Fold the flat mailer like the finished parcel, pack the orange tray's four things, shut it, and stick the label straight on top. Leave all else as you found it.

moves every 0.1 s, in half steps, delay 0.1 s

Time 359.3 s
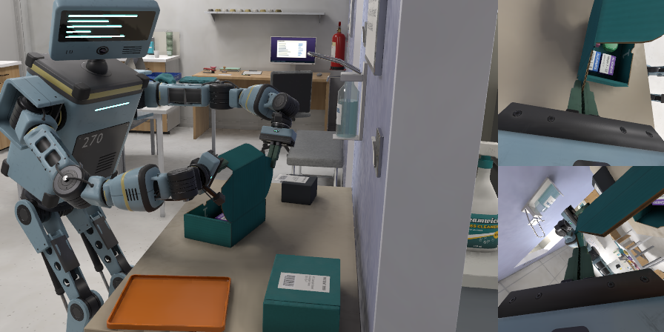C517 R478609621544500590471594515002e380620592 L513626671476585453410499544002e471581751

R497524502465500432500e498512507
R498526501466500433500
R502524499466500433500
R506524498465500432500
R509524496465500432500
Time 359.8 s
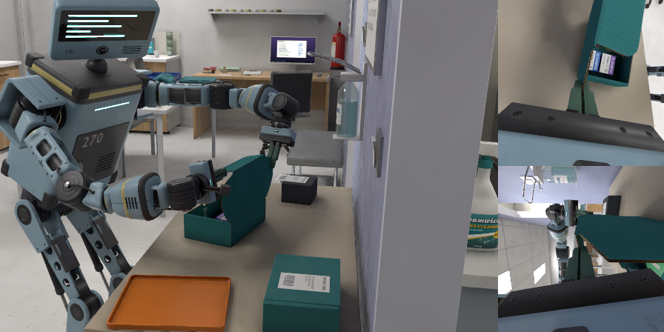C517 R479616620544499590534593484002e381623596 L513626671476585453410499544002e471581751

R512522496466500433500
R514518495467500438500
R512514496472500448500
R503504500493500490500
R494492505515500534500e485502486
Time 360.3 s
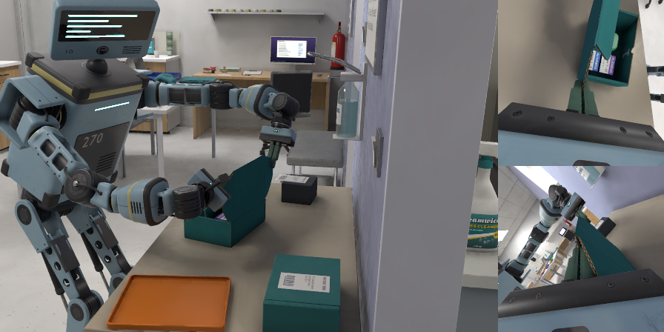C517 R481619619544499590569564467002e385622599 L513626671476585453410499544002e471581751

R488484507528500559500
R486478505534500570500
R489476505534500574500 L499500498500500500500
R492476503534500570500
R497484502522500543500
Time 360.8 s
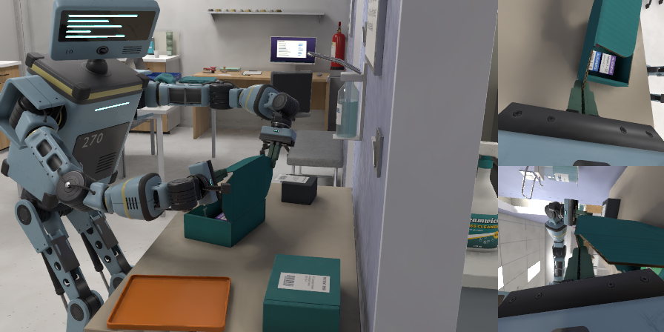C517 R478614621544500590515599493002e380622595 L513626671476585453410499544002e471581751

L500500500
hold
hold
R500500500500500500534
hold
hold
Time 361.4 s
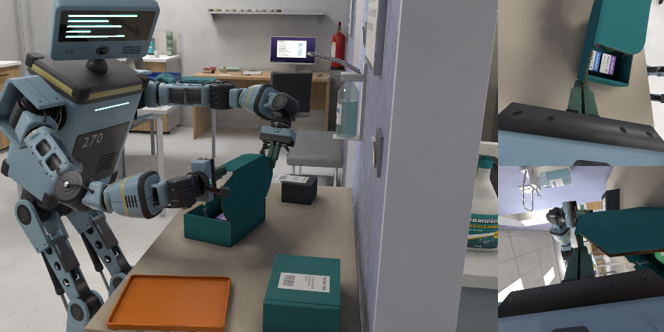C517 R478613621544500590508600497009e380622594 L513626671476585453410499544002e471581751

hold
hold
hold
R496500491
R485500473
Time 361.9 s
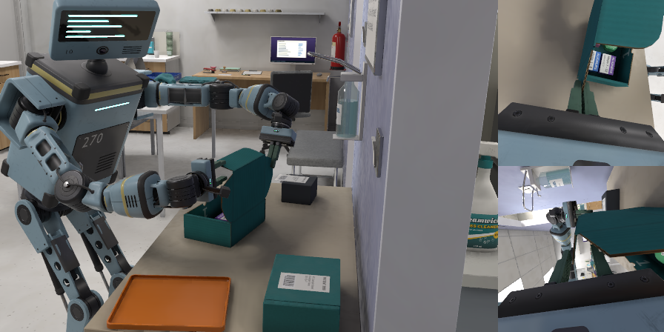C517 R478613620544500590508600496036e380622594 L513626671476585453410499544002e471581751

R478500457492500493500
R476498451482498479500
R479494458467494462500e496472478
R488494477456492450500
R496494488450492442500
